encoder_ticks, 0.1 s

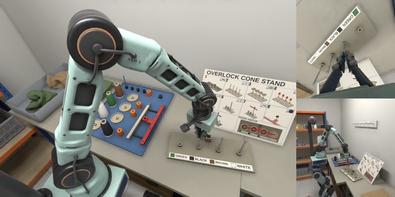R joints 44 23 -8 116 14 32 -37, 342 -358 127, 16 -8 -98, 44 90 0, 6. Torso joints 352. Base. Camera -94 -318 757, 67 29 -68, 29 -95 -11
2554,2314,1954,3365,2210,2416,1625,6,352,0,0,2048

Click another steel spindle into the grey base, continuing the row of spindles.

2553,2314,1954,3367,2210,2415,1626,22,352,0,0,2048
